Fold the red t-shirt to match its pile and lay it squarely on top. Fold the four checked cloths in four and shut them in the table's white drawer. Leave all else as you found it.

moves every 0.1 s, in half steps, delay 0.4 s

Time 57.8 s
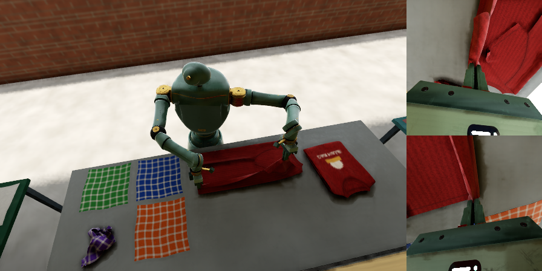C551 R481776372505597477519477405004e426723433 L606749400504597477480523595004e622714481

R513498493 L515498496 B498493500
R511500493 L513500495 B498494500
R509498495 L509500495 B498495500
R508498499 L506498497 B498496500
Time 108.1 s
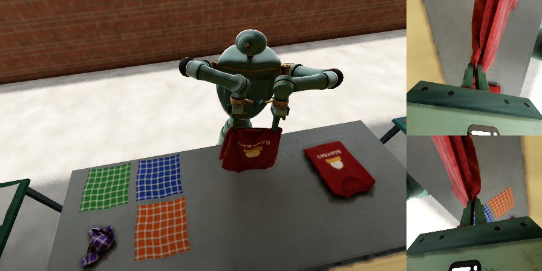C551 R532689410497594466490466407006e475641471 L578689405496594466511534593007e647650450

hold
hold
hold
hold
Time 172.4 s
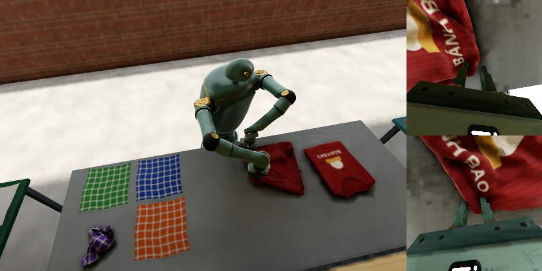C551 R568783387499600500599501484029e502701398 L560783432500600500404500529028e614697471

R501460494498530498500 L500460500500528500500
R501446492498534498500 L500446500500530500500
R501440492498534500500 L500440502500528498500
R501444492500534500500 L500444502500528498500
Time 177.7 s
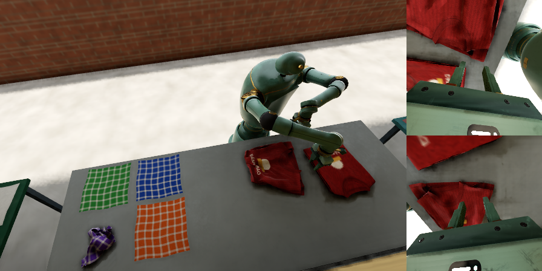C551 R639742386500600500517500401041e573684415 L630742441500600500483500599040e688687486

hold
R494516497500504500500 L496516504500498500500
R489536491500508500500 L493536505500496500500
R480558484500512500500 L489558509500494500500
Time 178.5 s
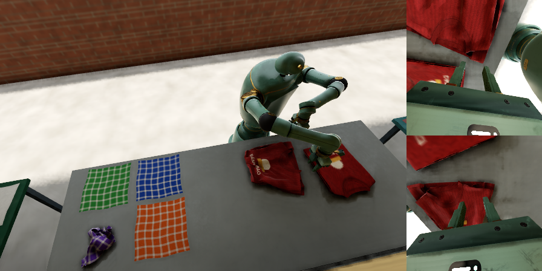C551 R637749384500600500512500401041e572687413 L629749442500600500481500598040e688691485

R476582481498526500500 L487580511498488500500
R483578488500524498500 L489578509498488500500
R489572493500520498500 L493574505500490500500
R494560497498512500500 L498562502500494500500
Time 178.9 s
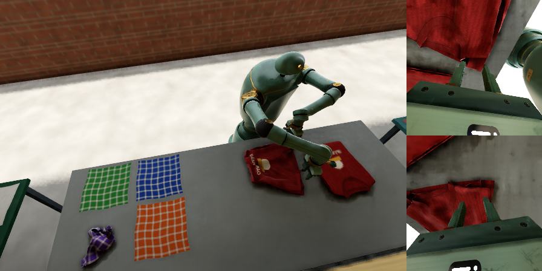C551 R631766379500600500496500400041e569696410 L625766444500600501474499597040e687700482

R498548500 L500546502
R500526502 L500526502
hold
hold
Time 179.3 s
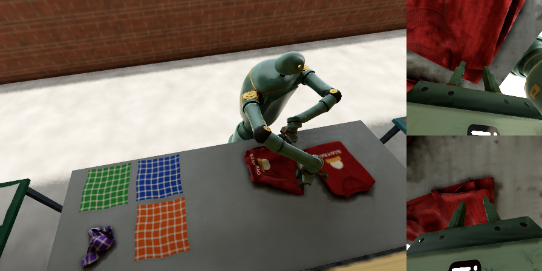C551 R629782376500600500482500402041e568705409 L624782445500600501467499594040e685709480

hold
hold
hold
R502498500
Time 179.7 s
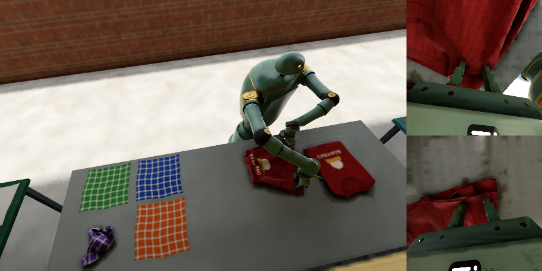C551 R629785377500600500482500402041e569707408 L624785445500600500467500594040e685711480

hold
R502498502
hold
hold
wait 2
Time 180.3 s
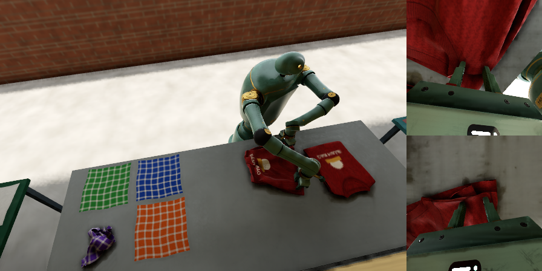C551 R629785377500600500482500402041e569707408 L624785445500600500467500594040e685711480

R500500500
R500502500 L500500502
R500504502 L500502502
R500504502 L500504502
R500504502
R500504500 L500504500
R500504502500502500493 L500504500500500500493
R500504502 L500502500
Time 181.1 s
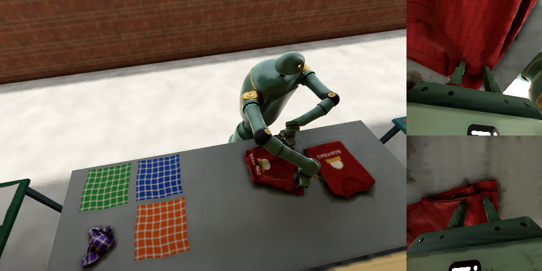C551 R629786377500600500482500402041e569707408 L624786445500600500467500594040e685712480

R502502504500500500495 L500500498500500500496
R502502504 L500500496
R500502504500500500495 L500502496500500500494
R499502506
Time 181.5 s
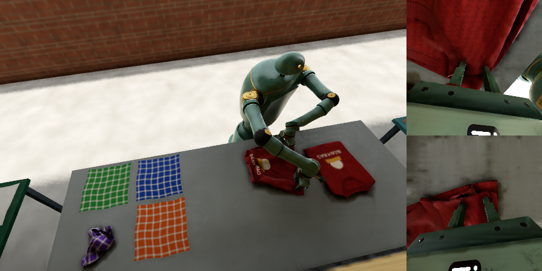C551 R629787377500600500481500402034e569708408 L624786445500600500467500594033e685712480

R499502506500500500494 L502502498500500500496
L502502496
R500504504500500500495 L502502496500500500494
R499504506 L500502496
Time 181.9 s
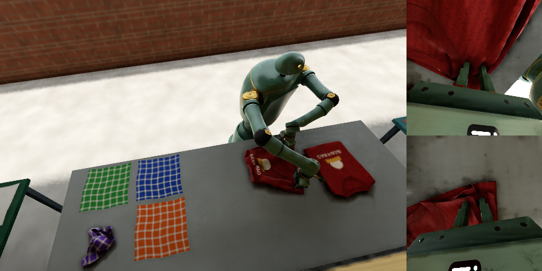C551 R629787377500600500481500402024e569708408 L624787444500600501467500594024e685712480

R499504506500500500495 L500502496498500500496
R499504506
R499504506502500500497 L502502496500500500497
hold
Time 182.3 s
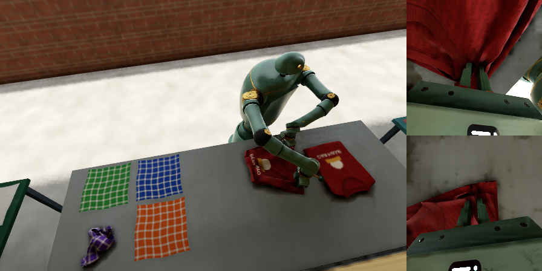C551 R629787378500600500481500402015e569708408 L625787444500600501467499594014e685713480

R500504504 L502502496
R501502506 L500502496
R501504506
R500504504 L500502498
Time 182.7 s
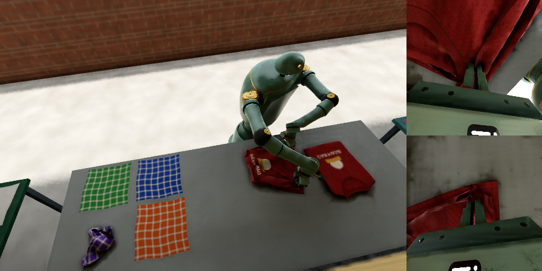C551 R630787379500600500481500402006e569708408 L625787443500600500467500594005e685713480

hold
hold
hold
hold
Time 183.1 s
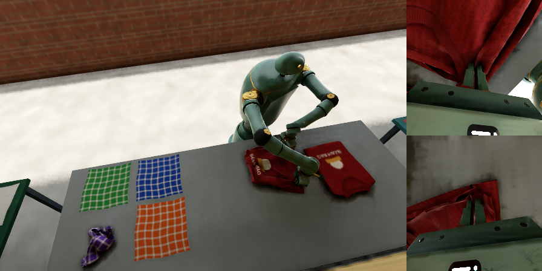C551 R630787380500600500482500402006e569708408 L625787442500600500467500594005e684713480

R498492502500498500500 L500490500
R496478502500496498500 L498476500500502500500
R490458499500496498500 L492458499498504500500
R486444498500496500500 L488446499498506500500
R486440498500494500500 L484440500500506500500
R484442498500494500500 L482440498500506500500
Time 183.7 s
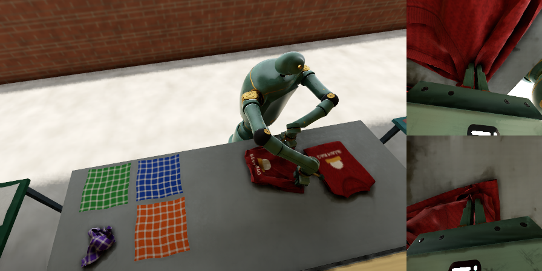C551 R629785380500600500483500401006e568706408 L625785442500600500468500595005e685712480

R482442500500494500500 L478442497500506500500
R480442500500494502500 L478444497500506500500
R478442499502494502500 L476444499500504500500
R480446500 L476444499500504500500
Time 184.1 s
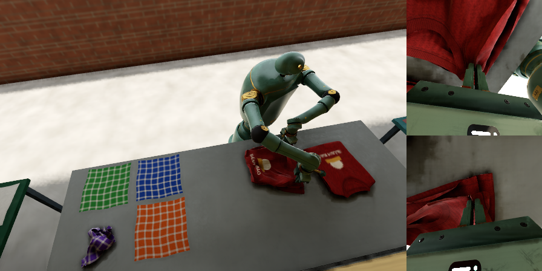C551 R627774379501600500487500401006e563700409 L622773442500600500472500596005e683705480

R482454500500496500500 L480454500500504500500
R486466500 L486468500
R494482499 L494484499
L498494500
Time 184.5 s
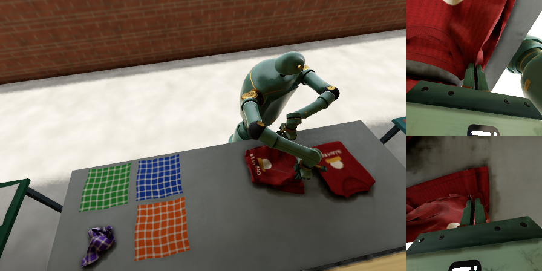C551 R622761379500600500491500400006e559694411 L616760441500600500476500597005e678698480

hold
R500498502
hold
hold
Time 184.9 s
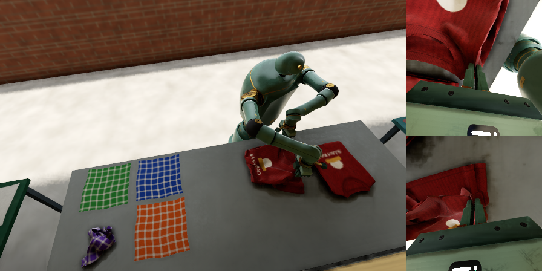C551 R621758379500600500492500400006e557692412 L615758441500600500476500597005e677696480

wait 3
B499499500
B498496500
B496492500
B493488500
B491484500
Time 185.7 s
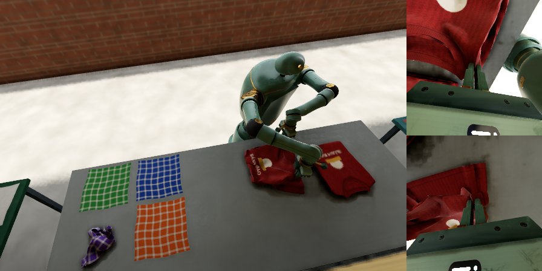C551 R620757379500600500492500400006e557692412 L615758441500600500476500597005e676696480

B489480500
B487476500
B485473500
B484470500
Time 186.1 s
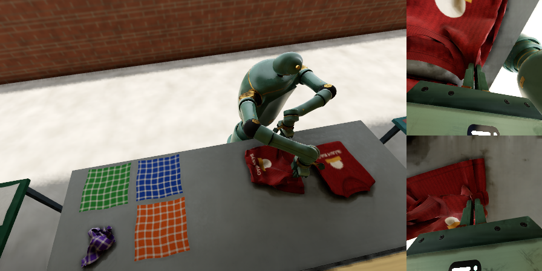C551 R615757378500600500492500400006e552692411 L610758441500600500476500597005e671696480

B482466500
B480463500
B479461500
L498498502 B477459500
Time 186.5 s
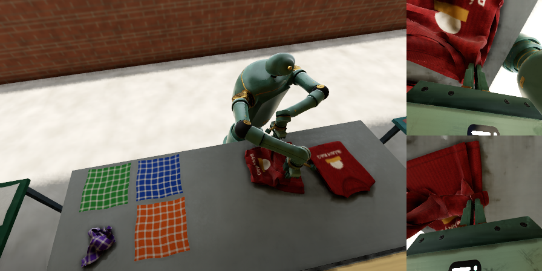C551 R603757377500600500492500400006e539692410 L597758439500600500476500597005e659696478

B476457500
B476456500
B475454500
B475453500
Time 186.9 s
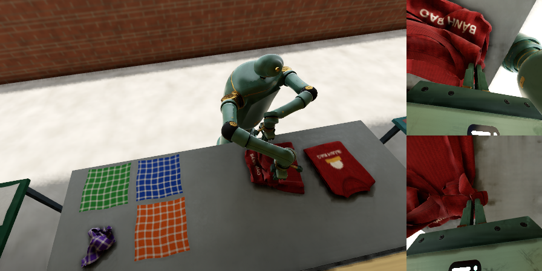C551 R582758375500600500492500400006e521692408 L577758437500600500476500597005e641696476

B474453500
B474453500
B474453501
B475454500
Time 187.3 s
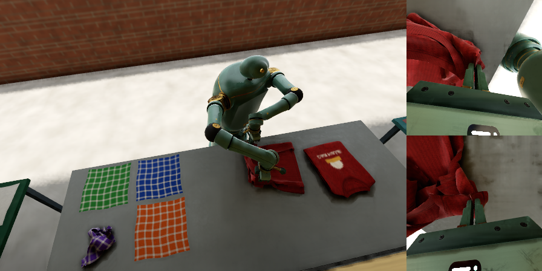C551 R563757373500600500492500400006e500692405 L558758435500600500476500597005e619696474

B475454500
B476455500
B477457500
B478460500
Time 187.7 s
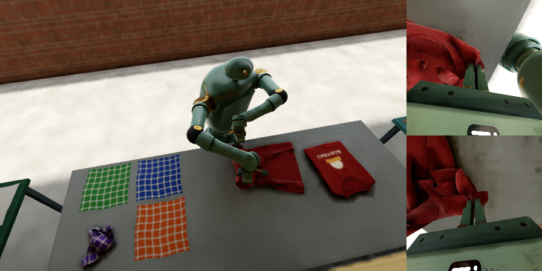C551 R539757370500600500492500400006e478692403 L533758432500600500476500597005e597696472

B479462500
B480464500
B482466500
B484470500
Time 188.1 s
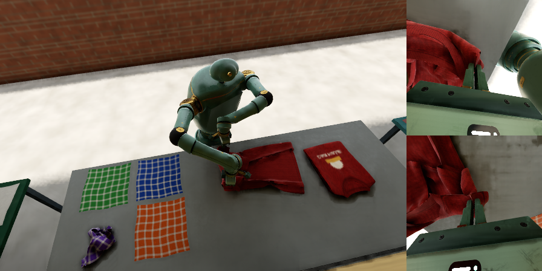C551 R519758368500600500492500400006e457692401 L513758430500600500476500597005e577696469

B485474500
B487477500
B489480500
B492484500
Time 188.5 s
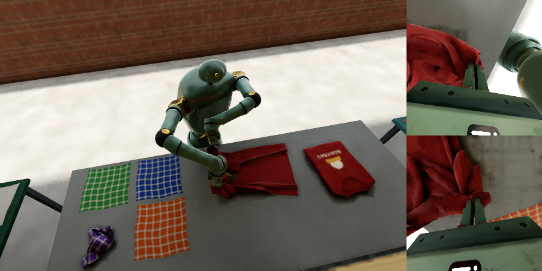C551 R503758366501600500492500400006e441692399 L498758428500600500476500597005e561696468

B494488500
B496492500
hold
hold
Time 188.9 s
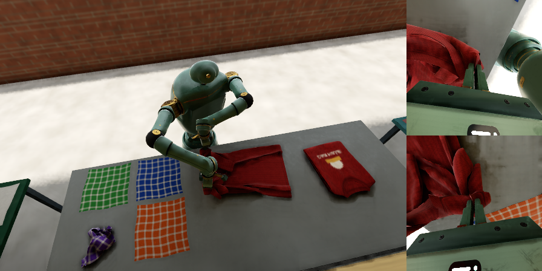C551 R494757365501600500492500400006e432692398 L489758427500600500476500597005e551696467

hold
hold
hold
hold
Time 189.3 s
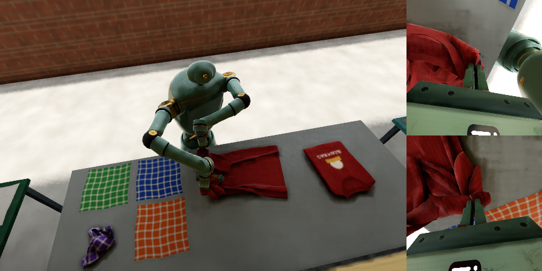C551 R493757365501600500492500400006e430692397 L487757427500600500476500597005e549696466

R504498502 L502500502 B500500499
R508498503500498500500 L506500503500498500500 B500500497
R514498504 L508498503 B501500494
R519500506500496500500 L511498505500496500500 B501500491
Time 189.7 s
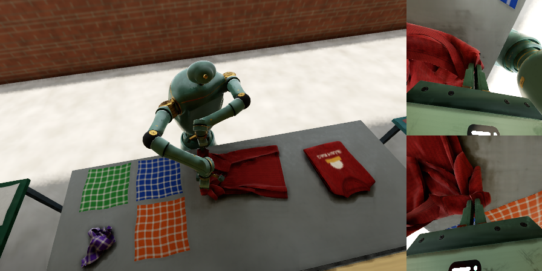C551 R493757365500600500492500400006e430692397 L487757427500600500476500597005e549696466

R525500507500496500500 L515498506500496500500 B501499489
R529500509500494500500 L517498508500494500500 B501499487
R533498510500494500500 L519498508500494500500 B502500485
R539498511500492500500 L525500509500492500500 B502500482
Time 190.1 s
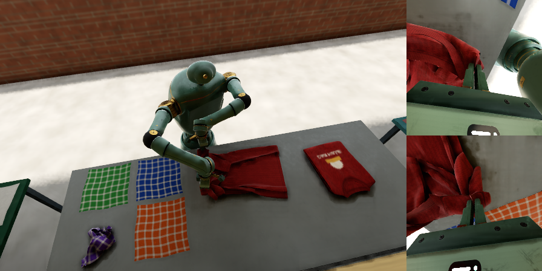C551 R493757365500600500492500400006e430692398 L488758427500600500476500597005e550696465

R545498513500492500500 L527500511500492500500 B502499480
R547498513498492500500 L527500511500492500500 B502499479
R547500513498490500500 L529498511500492500500 B502499478
R551500514500490500500 L533498512500490500500 B502499477
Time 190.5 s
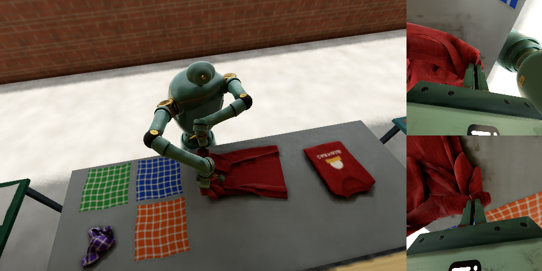C551 R494757365500600500492500400006e431692398 L488757427500600500476500597005e552695462

R553498514500490498500 L533498512502490500500 B503499476
R553498514500490498500 L531500514502490500500 B503500476
R554500516500490500500 L531500514500490500500 B503500475
R554498516500490500500 L533498514500490498500 B502499475
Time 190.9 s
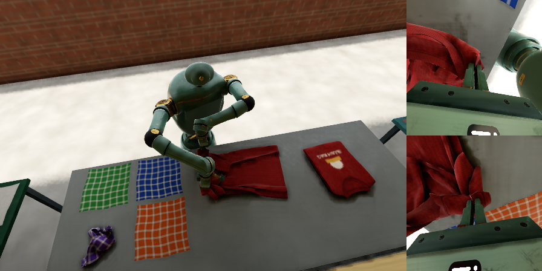C551 R494758365500600500493500400006e432693400 L488757427500600499476501597005e554693458

R553496514498490500500 L531498512500490498500 B502499476
R549498514500490500500 L529500511500492500500 B502499477
R549500514500492500500 L531498512500492500500 B503499478
R547500513500492500500 L529498511500492500500 B503499479
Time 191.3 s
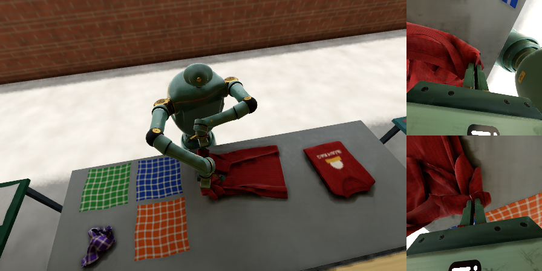C551 R494758365500600500493500400006e433693402 L488757427500600500475500597005e556692453

R541498511498492498500 L523498511502492500500 B502500481
R537498510498492498500 L521500510502492500500 B501500482
R533496510500494500500 L521498510500494500500 B501499485
R529498509500496500500 L517498508500496500500 B502499487
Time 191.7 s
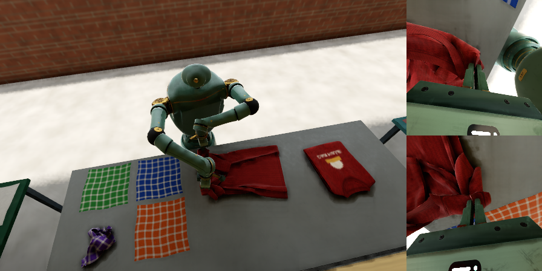C551 R494758365500600500493500400006e434694404 L488758427500600499476501597005e557690448

R523500507500496500500 L513500506500496500500 B502500489
R517500506 L512500503 B501500491
R513498506500498500500 L508498503500498500500 B500500494
L502498504
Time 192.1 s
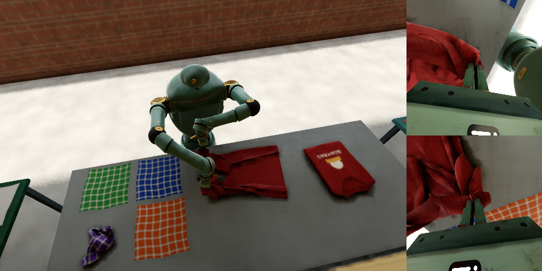C551 R494757365501600500493500400006e435695406 L488757427500600500476500597005e558690445

R502498502
hold
hold
hold
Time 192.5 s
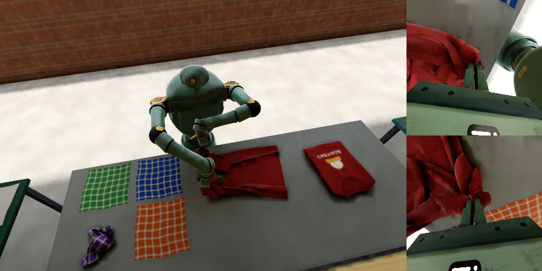C551 R494757365501600500492500400006e435695406 L488758427500600500476500597005e558689444

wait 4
R494508501501498494500 L494508501500502496500
R488522499502494486500 L488520499501502492500
R478536497503490476500 L480534498503504488500
R474544497503488470500 L476542497504506486500
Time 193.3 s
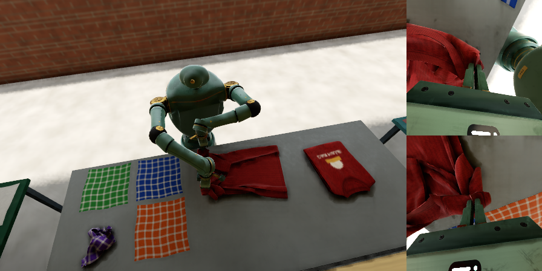C551 R494757365501600500492500400006e435695406 L488758427500600500476500597005e558689444

R474546497504486468500 L474546497504506484500
R478546499504486468500 L476546495502506484500
R480548500504486468500 L478548497502506484500
R480552500504486468500 L478552497504506482500
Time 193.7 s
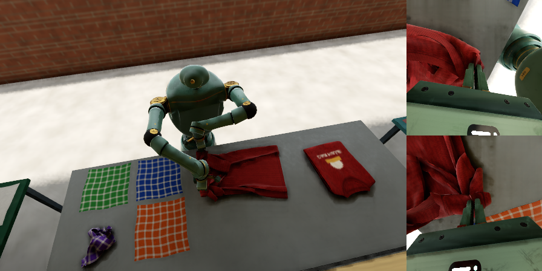C551 R490764364515599502498502400006e423701404 L484764427507600502479500598005e550692441

R480554500502488468500 L476556497504506482500
R482556502499488470500 L476558499502506484500e440548495
R488548503499490474500 L482548500502504486500e456558495
R494534503500492482500 L488536501501502490500e472552497
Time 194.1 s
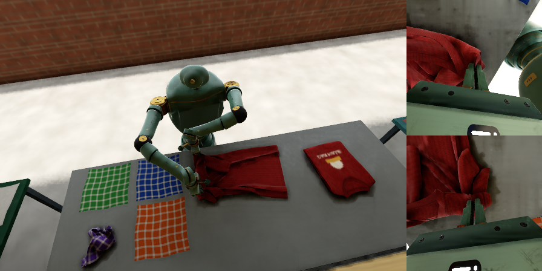C551 R486774364536593506509503400006e410712404 L480774426520598504483499598005e536698439

R498516502501496490500 L494518501501502494500e486528500
L498506502e496508502
R498504502 Le502504500
hold
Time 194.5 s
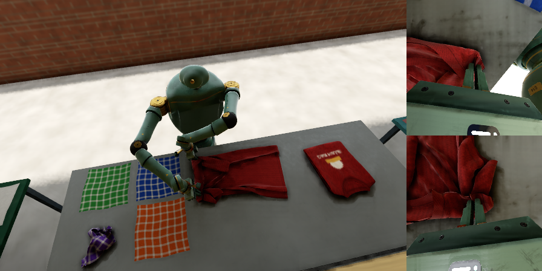C551 R483785364553584510517500402006e402723406 L475785425530595506486499599005e526708438

hold
hold
hold
hold
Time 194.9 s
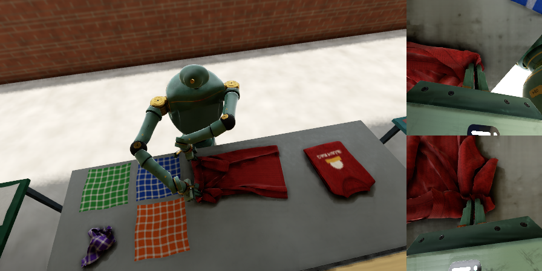C551 R483785364554584510517500402006e401724406 L475785426531595505486499599005e526710438

hold
hold
hold
R500500500500500500500
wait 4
R500500500500500500500
hold
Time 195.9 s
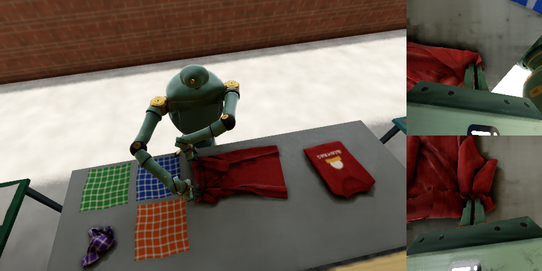C551 R483784363555583510517500402006e401724406 L475785425531595505486499599005e526710438

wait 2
R500500502500500502513 L500500502500500500514
R500502502
R500502502500500504500 L500498500
R500502502
hold
